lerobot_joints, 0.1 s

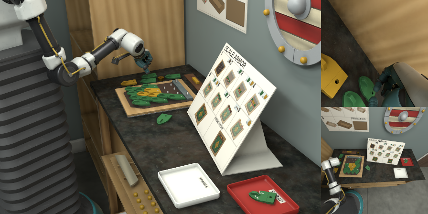R joints 9 6 100 28 -67 -70, 517 -219 35, 42 -21 -88, 49 87 2, 3, tips 18 34 107, 19 60 108, 6 44 74, -10 40 66, -21 39 60. Torso joints 456. Base. Camera -675 -1574 748, 61 66 -44, 72 -69 -4
{"j1.pos": 8.6, "j2.pos": 6.3, "j3.pos": 99.8, "j4.pos": 28.2, "j5.pos": -67.0, "j6.pos": -69.8, "grip.pos": 3, "thumb_x.pos": 17.9, "thumb_y.pos": 33.9, "thumb_z.pos": 106.6, "index_x.pos": 18.5, "index_y.pos": 60.3, "index_z.pos": 108.1, "middle_x.pos": 5.8, "middle_y.pos": 43.7, "middle_z.pos": 73.9, "ring_x.pos": -9.7, "ring_y.pos": 40.3, "ring_z.pos": 66.2, "little_x.pos": -21.1, "little_y.pos": 38.8, "little_z.pos": 59.8, "t1.pos": 456.1, "forward.pos": 0.0, "left.pos": 0.0, "turn_left.pos": 0.0}

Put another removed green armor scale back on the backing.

{"j1.pos": 9.2, "j2.pos": 3.1, "j3.pos": 96.8, "j4.pos": 27.5, "j5.pos": -62.9, "j6.pos": -72.7, "grip.pos": 3, "thumb_x.pos": 17.9, "thumb_y.pos": 34.0, "thumb_z.pos": 106.6, "index_x.pos": 18.0, "index_y.pos": 60.1, "index_z.pos": 108.3, "middle_x.pos": 5.7, "middle_y.pos": 43.8, "middle_z.pos": 74.1, "ring_x.pos": -10.1, "ring_y.pos": 40.6, "ring_z.pos": 65.5, "little_x.pos": -21.3, "little_y.pos": 39.3, "little_z.pos": 59.4, "t1.pos": 456.1, "forward.pos": 0.0, "left.pos": -0.1, "turn_left.pos": 0.0}
